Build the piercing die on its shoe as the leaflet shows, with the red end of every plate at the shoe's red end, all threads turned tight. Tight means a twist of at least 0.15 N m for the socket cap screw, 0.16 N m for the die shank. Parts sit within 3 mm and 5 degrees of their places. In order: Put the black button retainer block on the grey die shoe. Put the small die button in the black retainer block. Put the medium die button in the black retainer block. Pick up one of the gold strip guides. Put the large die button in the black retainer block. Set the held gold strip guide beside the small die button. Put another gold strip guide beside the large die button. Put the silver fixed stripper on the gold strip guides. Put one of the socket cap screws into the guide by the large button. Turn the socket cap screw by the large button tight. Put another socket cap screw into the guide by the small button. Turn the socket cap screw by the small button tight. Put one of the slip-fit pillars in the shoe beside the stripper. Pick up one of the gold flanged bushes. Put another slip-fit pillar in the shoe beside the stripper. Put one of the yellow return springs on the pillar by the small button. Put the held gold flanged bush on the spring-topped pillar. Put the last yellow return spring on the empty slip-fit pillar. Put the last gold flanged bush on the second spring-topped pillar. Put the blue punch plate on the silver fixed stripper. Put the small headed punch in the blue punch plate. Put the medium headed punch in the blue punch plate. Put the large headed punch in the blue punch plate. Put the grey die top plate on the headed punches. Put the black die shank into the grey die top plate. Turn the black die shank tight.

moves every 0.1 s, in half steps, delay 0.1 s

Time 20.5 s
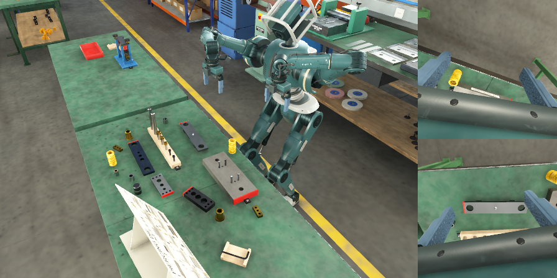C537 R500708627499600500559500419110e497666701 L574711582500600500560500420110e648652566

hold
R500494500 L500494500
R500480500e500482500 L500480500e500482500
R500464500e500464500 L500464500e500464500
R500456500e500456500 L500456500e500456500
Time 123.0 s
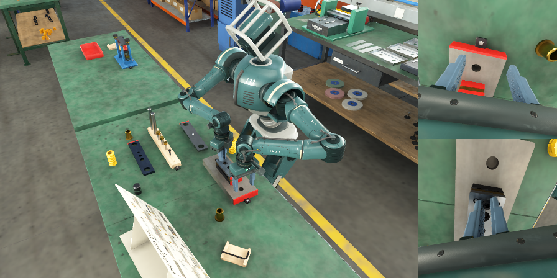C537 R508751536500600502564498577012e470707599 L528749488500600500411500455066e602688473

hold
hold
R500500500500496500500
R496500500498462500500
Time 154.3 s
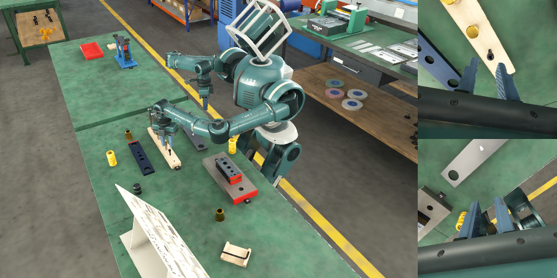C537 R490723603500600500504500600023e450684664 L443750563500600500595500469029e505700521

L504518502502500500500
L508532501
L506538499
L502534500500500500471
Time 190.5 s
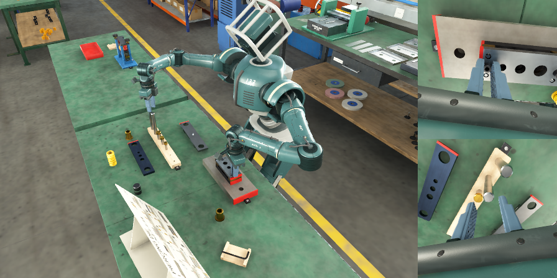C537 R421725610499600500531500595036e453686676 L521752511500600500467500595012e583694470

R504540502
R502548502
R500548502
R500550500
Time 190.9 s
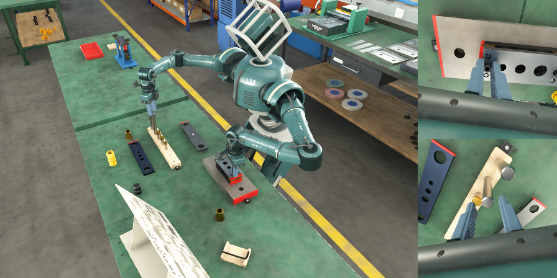C537 R421732610499600500531500595036e453688677 L521752511500600500467500595012e583694470

R500550500
R500548500
R500538500500500500464 L500500500500500500511
R500522500
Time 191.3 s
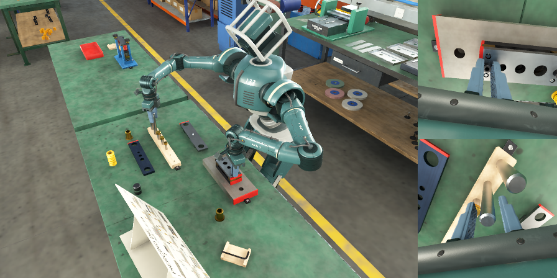C537 R421743610500600500531500595036e454693678 L521752511500600500467500595012e583694470

hold
hold
hold
hold
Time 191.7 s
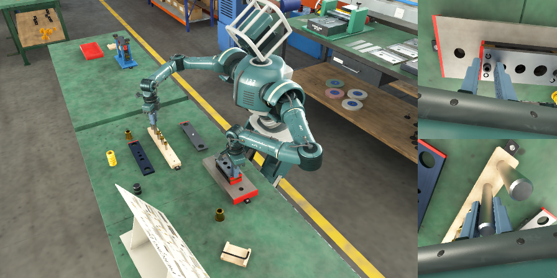C537 R421746610500600500531500595020e454694678 L521752511500600500467500595023e583694470

R500496500 L500496500
R500478500 L500478500
R504454498 L497460492500498500523
R521440492 L487454465500492500500
R544438482500496500500 L473458434500484500500
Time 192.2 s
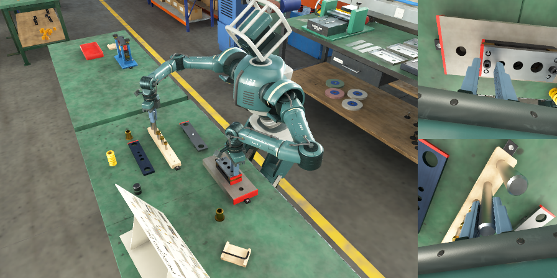C537 R421742610500600500532500595020e454692678 L520748511500600500467500594024e583692470

R577450470500494498500 L462472405500476500500
R605468460500492500500 L455488390500470500500
R616482454500492500500 L450500384500470500500
R618486452500492498500e486492463 L451512388500472500500e476498498
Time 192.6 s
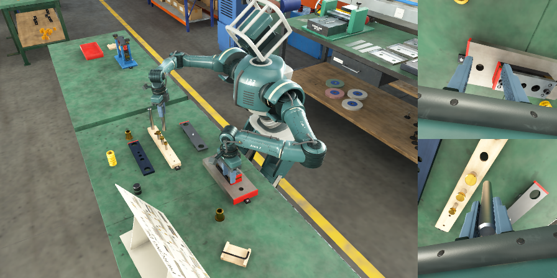C537 R438731604499600500527500596020e453689676 L512741491500600500451500587046e584690469

R615488446500490498500e483488447 L458530404500476500500
R611490439500490500500 L468544425498480500500e478514500
R608490429502492500500 L481550454498488500500e486512501
R603488420500492498500e487496385 L492546479498496502500e492506501
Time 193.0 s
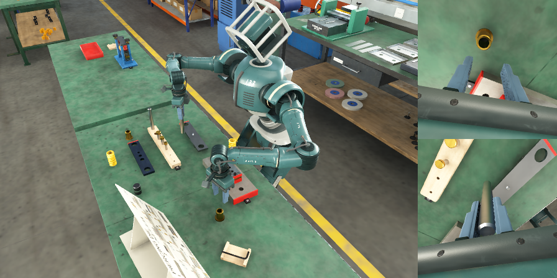C537 R466729590499600500520500598020e449686658 L503748469501600501435500576046e577692469

R594490414500490498500 L497532494
R587488405500490498500
R582488399500492500500
R577492400498492500500
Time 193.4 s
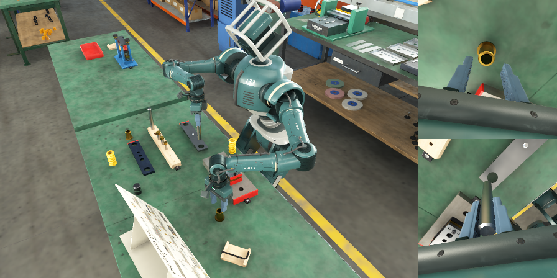C537 R484727573500600501514499599020e449685637 L502754467500600500434500575046e577693469

R571500405498492500500
R560512418498492500500
R541524444
R519532472
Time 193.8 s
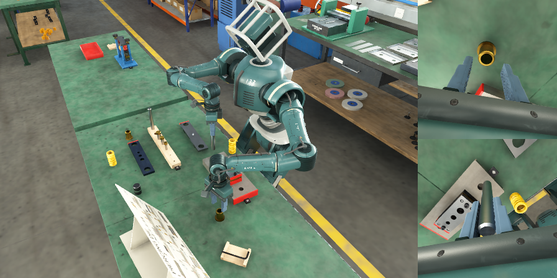C537 R501728551500600500507500600020e458684610 L502754467500600500434500575046e577693469

R505522489
R500506498500498500500
hold
R498498500
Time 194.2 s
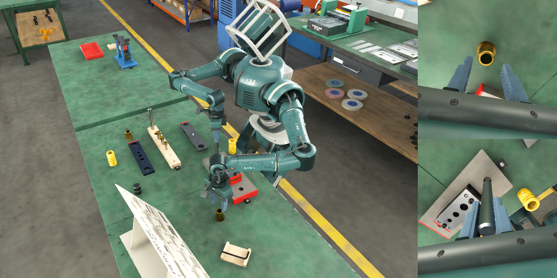C537 R502732548500600500506500600020e459686609 L502754467500600500434500575046e577693469

hold
hold
R500510500
R498522500500500498500
R498526500
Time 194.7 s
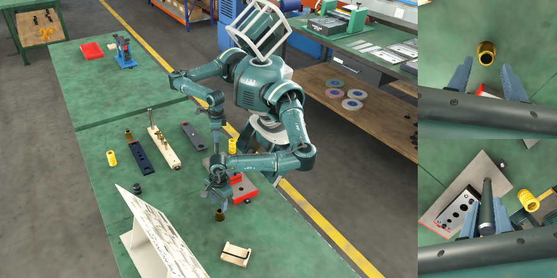C537 R502733548499600500506500600020e459686609 L502754467500600500434500575046e577693469

R498522500
R500516502
R500510500
hold
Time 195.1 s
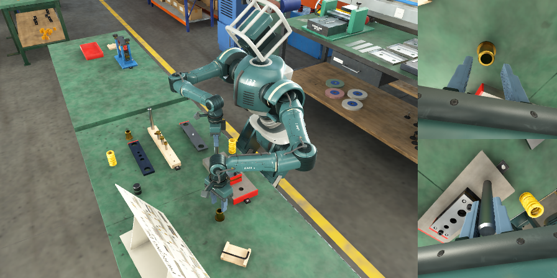C537 R502739548500600500506500600020e459689610 L502754467500600500434500575046e577693469

hold
R500498500
hold
L500502500
L502516500
R500500500 L502532500
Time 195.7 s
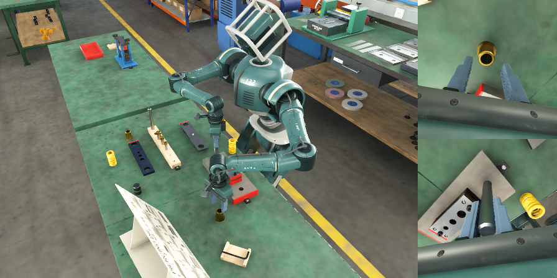C537 R502739548500600500506500600020e459690610 L502754467500600500434500575046e577693469

R500512500 L502540500
R500524500 L502540500
R500526500 L502536500500498498500
R500520502500500502510 L502532500500498498460
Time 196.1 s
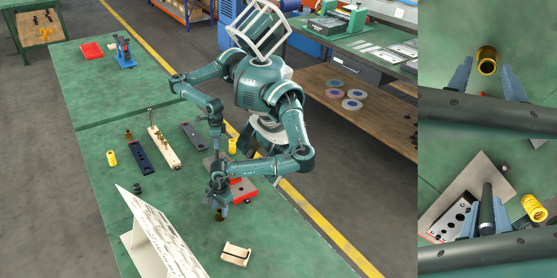C537 R502743548500600500506500600020e459691610 L503763467500600500434500575046e577696470

R500510502 L500518500500500500460
L500506500500500502460
hold
L500500500500500500500
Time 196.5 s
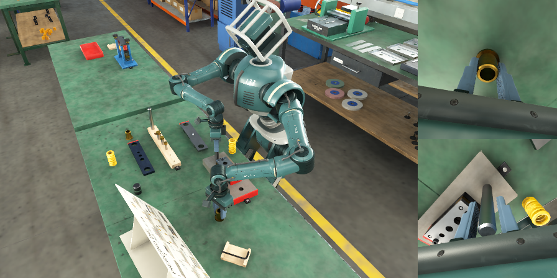C537 R502745549500600500506500600030e459692610 L503766467500600500434500575029e576697470

hold
R500496500 L500496500
R500478500 L500478500
R500454500 L500452500
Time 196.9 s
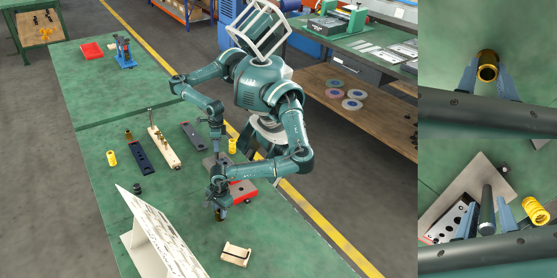C537 R502744549500600500506500600030e459692610 L503766467500600500434500575029e576697470

R500426500 L500424500
R496408502500500500506 L500408500
R478416518 L500420500
R454434539e477446551 L500444500
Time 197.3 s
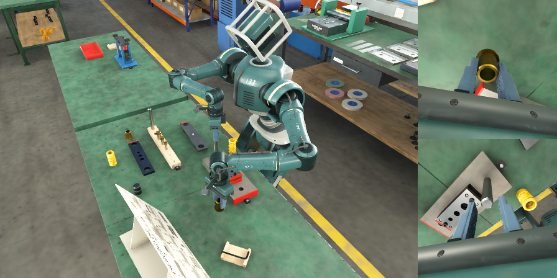C537 R501727549500600500506500600036e459684610 L503749467500600500434500575029e578693469

R427456559e466456582 L500472502
R411476575 L498490502
R404494584
R402504584
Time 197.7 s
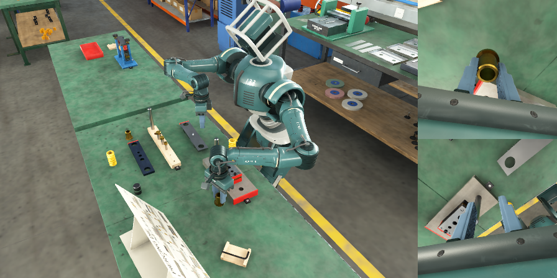C537 R481719566500600500506500600036e450677633 L503743468500600500434500575029e578691469

R400508584
R400510584
R400510584
R402510582
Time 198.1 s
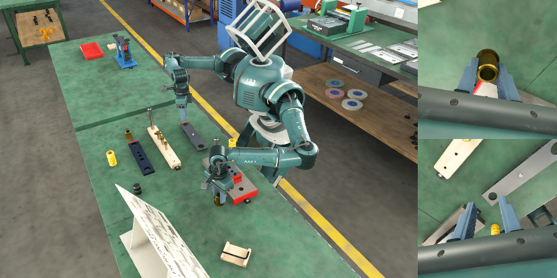C537 R462721582500600500506500600036e448680652 L503743468500600500434500575029e578691469

R402510582
R400510582
R402510582
R402508582500500500500
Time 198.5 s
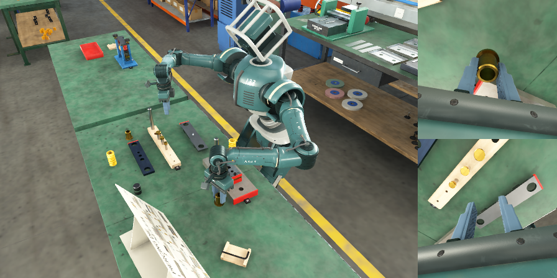C537 R440723601500600500506500600036e451683671 L503743468500600500434500575029e578691469

R402508582
R409510577
R429508559
R455504537
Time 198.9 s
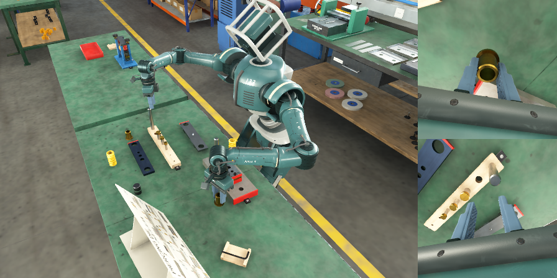C537 R420725619501600500506500600036e455685682 L503744468500600500434500575029e578691469

R478502518
hold
R500500500
hold
R500502498
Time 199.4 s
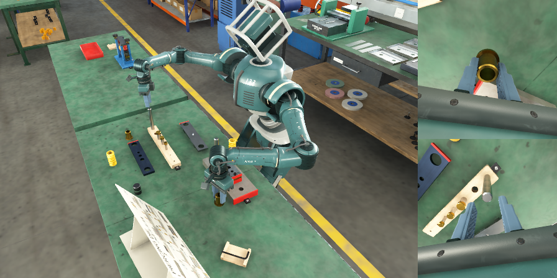C537 R415725622500600500506500600036e456685683 L503744467500600500434500575029e578691469

R500518498
R500538498e503508506
R500548500e503506506
R500550500e502512504
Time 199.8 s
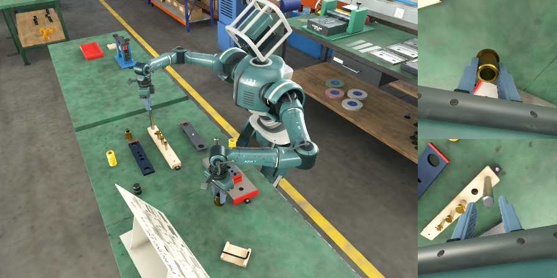C537 R415731622500600500506500600036e456686683 L503744468500600500434500575029e578691469

R500550500
R500548500
R500546500
R500538500
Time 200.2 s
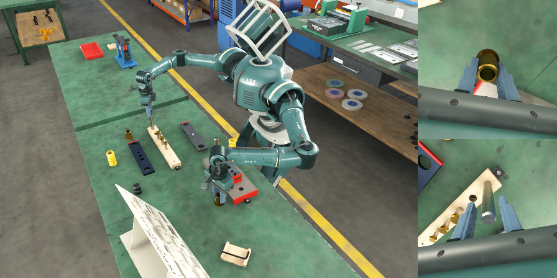C537 R415742622500600500506500600036e456689684 L503744468500600500434500575029e578691469

R500522500
hold
hold
R500500500500502502464
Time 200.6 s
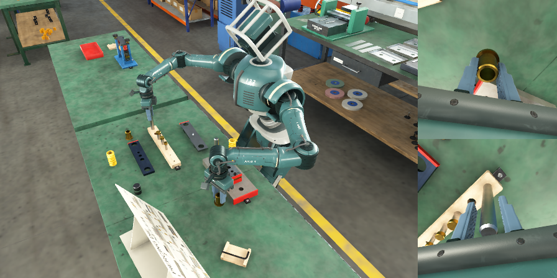C537 R415746622500600500506500600036e457691684 L503744468500600500434500575029e578691469

hold
R500500500500500500500
hold
hold
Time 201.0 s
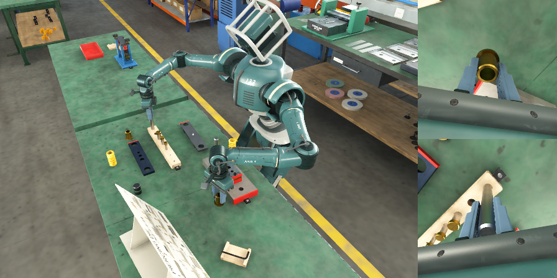C537 R415746622500600500507500600020e457691684 L503744468500600500434500575029e578691469

hold
R500496500
R500482500
R500460500
R500434500 L502498500
R500420500
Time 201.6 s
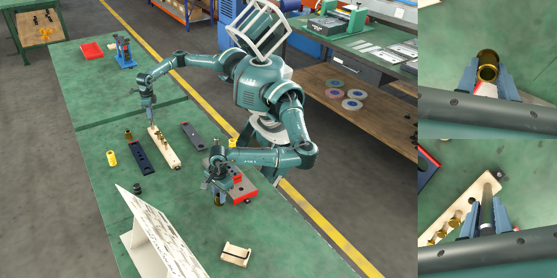C537 R415741622500600501507499600020e456689684 L503744468500600500434500575029e578691469

R500434500
R502458500
R500478500
hold
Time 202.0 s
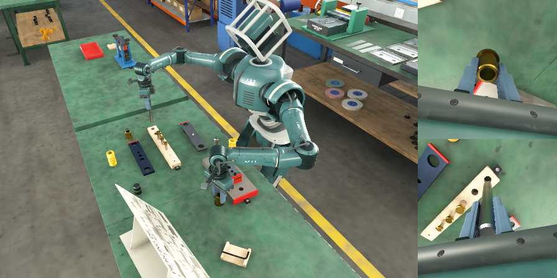C537 R415728622500600500507500600020e456686683 L503743467500600500434500575029e578691469

hold
hold
B500500504
B499499510
B497499518
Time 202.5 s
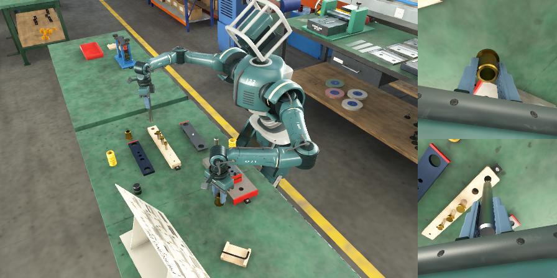C537 R415728621500600500506500600020e455686682 L504743467500600500433500574029e580691470

B496498525
B496497533
B495497540
B495497545
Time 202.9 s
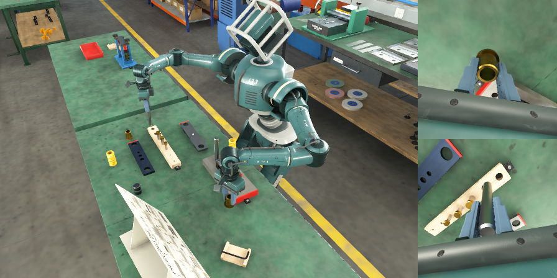C537 R415728610500600500497500600020e449686673 L517743464500600500427500568029e594691474

B494496551
B493496558
B492495563
B492495567
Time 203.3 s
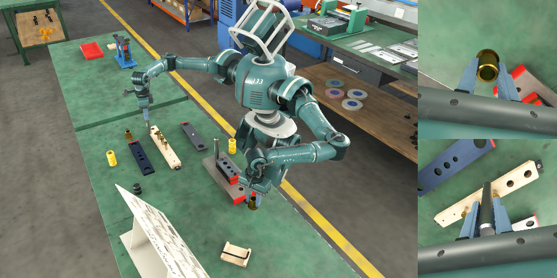C537 R417729591500600500483500599020e442686660 L538743462500600500418500557029e611691481

B491495570
B491494574
B490494577
L500498500 B490494579
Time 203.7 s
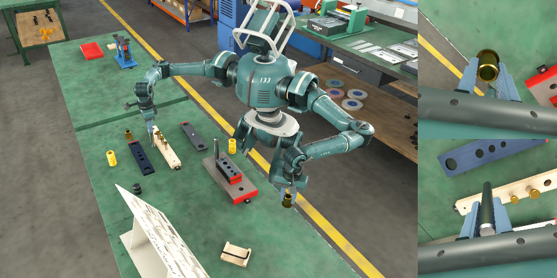C537 R426728564500600500462500592020e435686637 L572744464500600500408500538029e639691498

B490494580
B490493582
B490493582
B491493581
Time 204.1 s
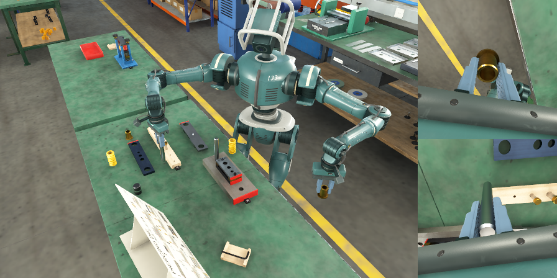C537 R442728536500600500440500580020e433686609 L609744475500600500401500514029e665691525

B491494579
B490494578
B491494575
B491494573
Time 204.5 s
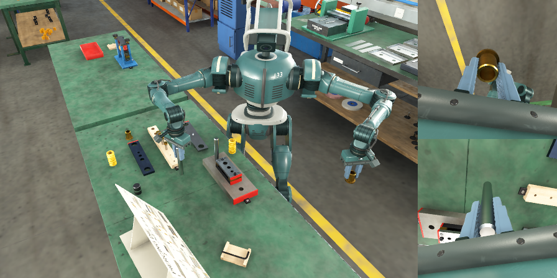C537 R465729513499600500422499563020e438686582 L641744495500600500401500489029e683691557

B492495568
B492495563
B493496558
B493496553
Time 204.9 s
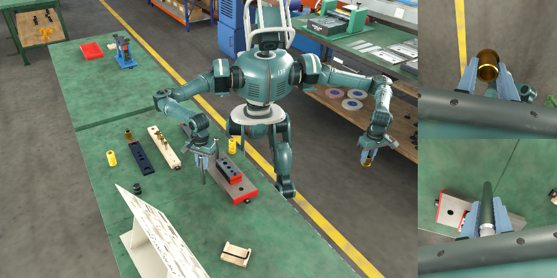C537 R489728498499600500411499545020e448686559 L665744518500600500405500468029e692691588

B494496549
B495497542
B496498535
B497498527
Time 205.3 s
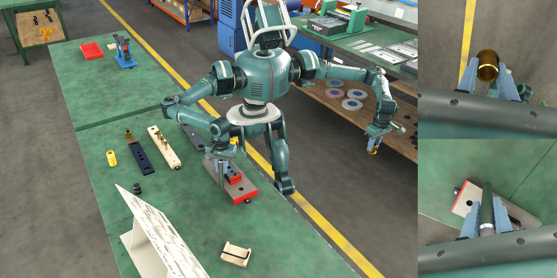C537 R507728491499600500405500531020e457686545 L678743537500600500411500454029e695691611

B497498520
B498499513
B499500506
hold
